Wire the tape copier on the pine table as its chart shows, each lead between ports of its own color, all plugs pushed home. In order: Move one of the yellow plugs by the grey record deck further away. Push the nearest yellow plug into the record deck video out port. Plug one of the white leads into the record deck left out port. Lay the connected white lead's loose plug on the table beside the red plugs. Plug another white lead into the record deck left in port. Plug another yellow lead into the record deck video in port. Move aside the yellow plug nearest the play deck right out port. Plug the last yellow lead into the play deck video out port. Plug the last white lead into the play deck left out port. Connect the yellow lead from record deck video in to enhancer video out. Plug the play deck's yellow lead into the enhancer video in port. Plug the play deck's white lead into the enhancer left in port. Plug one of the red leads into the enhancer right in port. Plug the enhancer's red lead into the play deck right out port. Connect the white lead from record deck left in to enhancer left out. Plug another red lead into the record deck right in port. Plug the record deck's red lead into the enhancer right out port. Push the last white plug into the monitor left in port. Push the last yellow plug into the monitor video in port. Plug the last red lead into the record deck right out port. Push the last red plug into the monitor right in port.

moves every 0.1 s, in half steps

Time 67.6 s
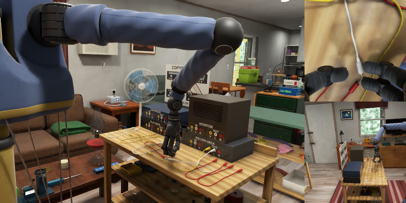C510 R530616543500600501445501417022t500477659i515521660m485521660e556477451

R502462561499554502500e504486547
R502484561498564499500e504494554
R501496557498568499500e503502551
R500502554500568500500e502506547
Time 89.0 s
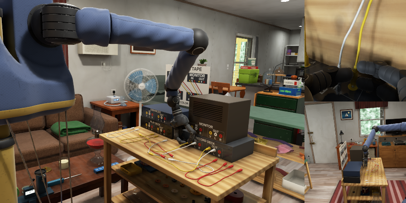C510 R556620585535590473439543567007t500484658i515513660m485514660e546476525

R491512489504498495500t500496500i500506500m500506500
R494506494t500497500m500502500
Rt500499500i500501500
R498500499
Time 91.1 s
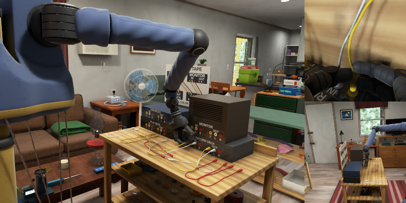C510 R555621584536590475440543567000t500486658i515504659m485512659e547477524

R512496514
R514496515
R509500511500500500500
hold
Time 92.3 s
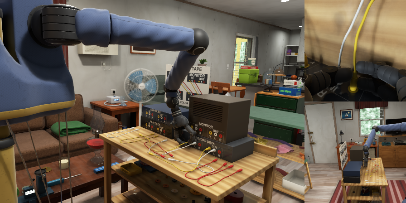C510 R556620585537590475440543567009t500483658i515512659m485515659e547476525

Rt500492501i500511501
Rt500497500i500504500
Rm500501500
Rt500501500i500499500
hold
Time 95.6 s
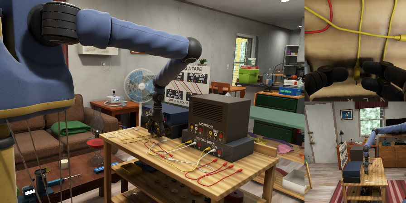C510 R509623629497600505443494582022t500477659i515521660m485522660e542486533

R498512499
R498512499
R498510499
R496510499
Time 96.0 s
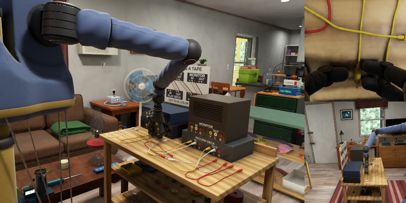C510 R509625629497600505444494582022t500477659i515521660m485522660e541488534

R496512499
R497512501
R497512501
R496500499
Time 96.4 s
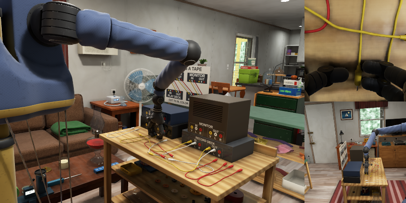C510 R509627629497600505444494582021t500478657i515521660m485522660e541489534

R496498499
hold
hold
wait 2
Rt500504500i500495500m500495500
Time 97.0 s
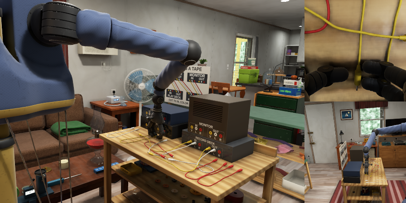C510 R509627629497600505444494582021t500477658i515521660m485521660e541489534

hold
Rt500504500i500495500m500495500
Rt500503500i500495500m500495500
Rt500503500i500495500m500495500
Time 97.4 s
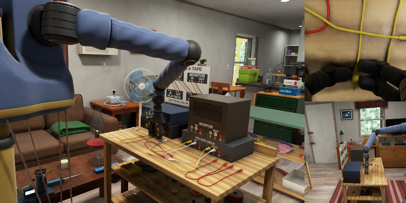C510 R509627629497600505444494582011t500482658i515515660m485516660e541489534

Rt500503500i500495500m500495500
Rt500504500i500495500m500495500
Rt500499500i500495500m500499500
Rt500501499i500498499m500498499
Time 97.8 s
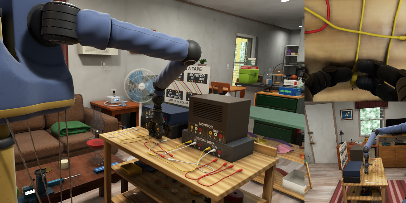C510 R509626629497600505444494582005t500483659i515510661m485512661e541489534

Rt500504498i500497498m500496498
hold
hold
hold
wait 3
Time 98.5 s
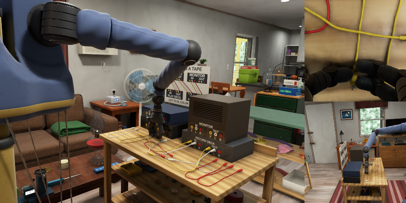C510 R509627629497600505444494582004t500484658i515510660m485511660e541489534

R495484503500498500500
R487470507500494500500
R469470520498482499500
R450482533497470497500t500504498i500497498m500496498
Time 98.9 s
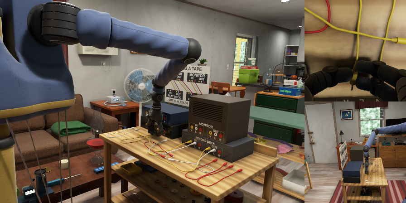C510 R508623630497600505441494580003t500485658i515510660m485511660e541486536

R439492542497464497500e462484568
R437498541497464497500t500505498i500496498e460484567
R440498540497464497500e458486567
R440500538497464497500t500506497i500495498m500495498e458490562
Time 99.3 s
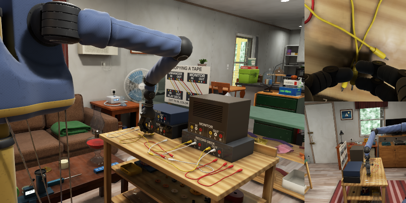C510 R494621640498600502420497559003t500485659i515510660m485511660e532483550

R441498541497464495500e453488565
R443506537497466495500t500507496i500494497m500494497e452494561
R458518527499476497500
R477528512500488500500t500508495i500494496m500493496
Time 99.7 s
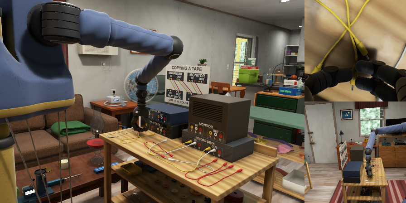C510 R483622647500600500408500539003t500485659i515509660m485511660e523483562

R491524501
hold
hold
R496500501501498498500
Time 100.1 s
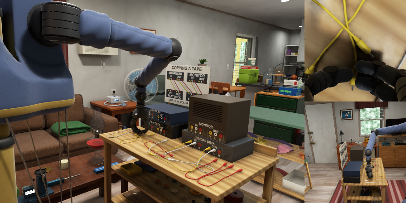C510 R482625648499600500407500537003t500485659i515509660m485511660e522485562

hold
R498500499500500500500
hold
R498504499
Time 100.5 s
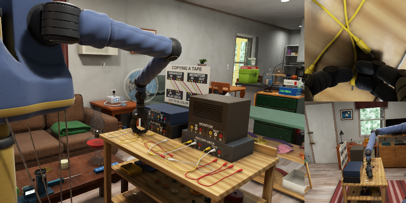C510 R482625648500600500407500537003t500485659i515509660m485511660e522485562

R498510499
R499512497
R498500499t500507496i500495497m500494497
Rt500503499i500498499m500498499
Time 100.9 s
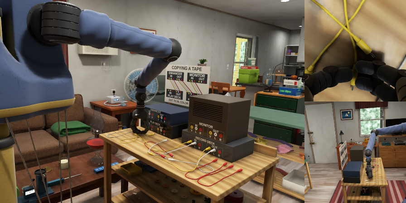C510 R482626648500600500407500537003t500485658i515509660m485511660e522485562

Rt500499500i500501500m500501500
Rt500498500i500502500m500502500
Rt500496500i500504500m500503500
Rt500495500i500505500m500504500
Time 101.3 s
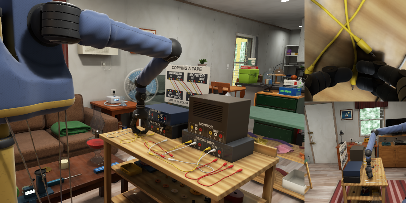C510 R482626648500600500407500537007t500483659i515511660m485513660e522485562

Rt500492500i500510500m500509500
Rt500495500
Rt500498500m500505500
hold
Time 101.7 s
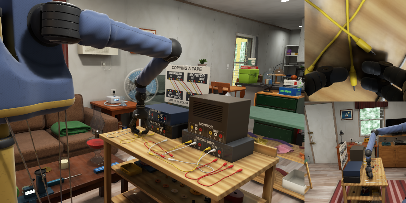C510 R482626648500600500407500537021t500476659i515520660m485520660e522485562

Rt500501500
hold
R499492497
R499474497
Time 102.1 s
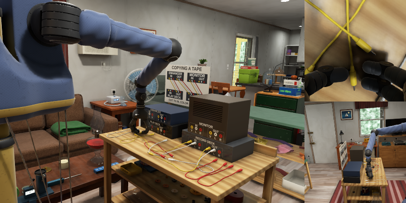C510 R482626648500600500407500537022t500477659i515521660m485521660e522485562

R505454497500504500500
R516438495500510500500
R524444489500518500500
R529468486500528500500
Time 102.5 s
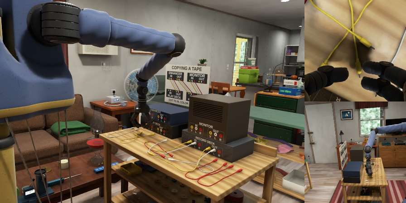C510 R486614646500600501410500544022t500477659i515521660m485521660e527479558

R534490485498534499500e517496480
R533498489498534499500e512500483
R533500489500534500500e515504479
R531500487500534500500
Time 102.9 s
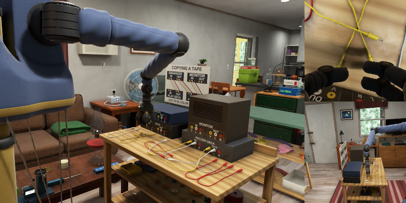C510 R492612644500600500422500562022t500477659i515521660m485521660e530479553

R530512484498532499500
R533518487501530498500
R526530489501526498500
R517536493500516500500
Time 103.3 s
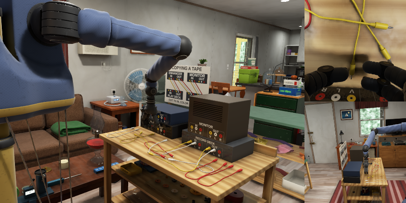C510 R500617641500600500440500580022t500477659i515521660m485521660e533483549

R508528496500508500500
R501516496
R498504499
hold
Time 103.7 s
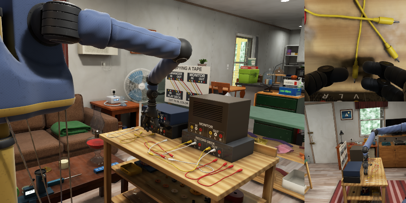C510 R502620640500600500443500582022t500477659i515521660m485521660e533486548

hold
R498508499
R497518501
R497524501
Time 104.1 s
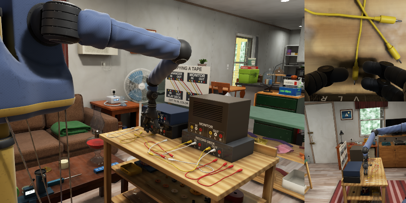C510 R502623641500600500443500582022t500477659i515521660m485521660e532487549

R497522501t500504500i500496500m500496500
R497518501t500505500i500495500m500495500
R496514499i500495500m500495500
R496508499t500503500i500495500m500495500
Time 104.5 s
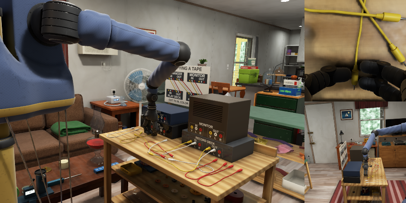C510 R502626641500600500443500582012t500482659i515516660m485516660e532490549

Rt500503500i500495500m500495500
Rt500503500i500495500m500495500
Rt500504500i500495500m500495500
Rt500499500i500495500m500499500
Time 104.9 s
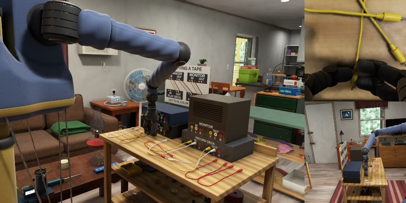C510 R501626641500600500443500582005t500484659i515512660m485512661e532490549

Rt500500499i500499499m500498499
Rt500503498i500498498m500497498
Rt500505498m500496498
Ri500498499
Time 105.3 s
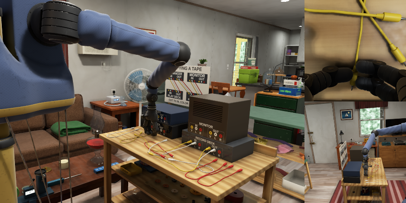C510 R502626641500600500443500582004t500485659i515510659m485511660e532490549

hold
R498498499
R498484499e501482503
R498464499
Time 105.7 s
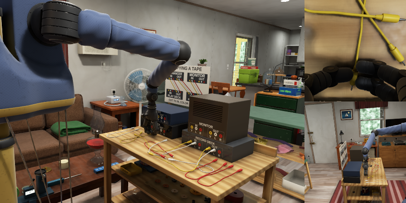C510 R502624641500600500443500582003t500485659i515510660m485511660e532489549

R496440501501496498500t500504498i500497499m500496498
R494432500501490496500
R498468506503484497500t500505497i500496498
R506516508501482496500
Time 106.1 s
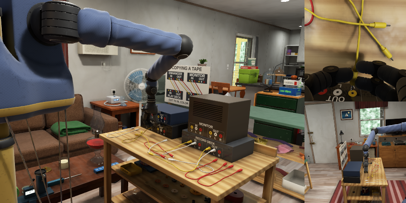C510 R502615641502600502436500577003t500485659i515510660m485511660e534482548

R514534515501488498500t500506497i500495498m500495498
R521522521500494500500
R515510513t500507496i500495497m500494497
hold
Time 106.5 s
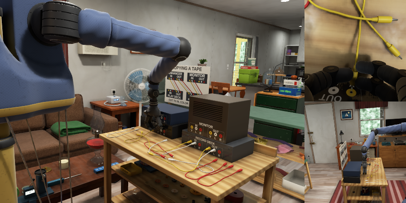C510 R505619645502600502433500574003t500485659i515510660m485511660e532484550

Rt500508496i500494497m500493497
R496500499
hold
hold
hold
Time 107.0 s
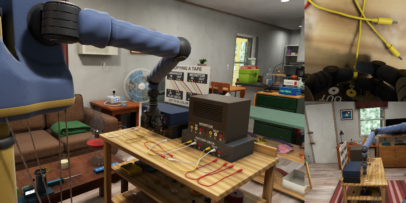C510 R505619644502600502433500574002t500485659i515510660m485511661e532484550

hold
R499500502
R503500505
R505500506e495494509
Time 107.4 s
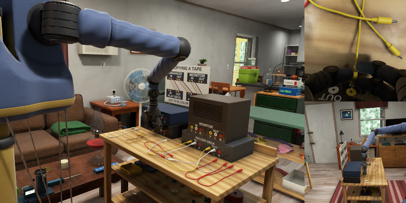C510 R506619645502600502433500574002t500485659i515510660m485511661e532484550

R505500504
R505496504503500497500
R505494504504500493500
R506494506504500495500
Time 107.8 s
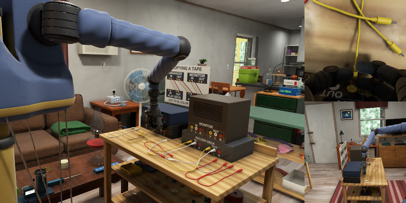C510 R507619646504600503433500574002t500485659i515510660m485511661e532483551

R508496509503500497500
hold
hold
hold
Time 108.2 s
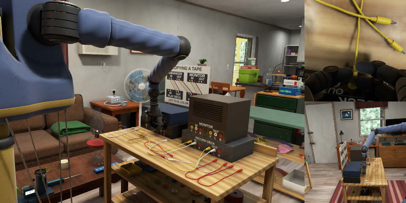C510 R508619646506600504433501574003t500485660i515510660m485511661e532483550

hold
hold
R497498501t500507495i500495497m500494496
R496498499t500503499i500498499m500498499
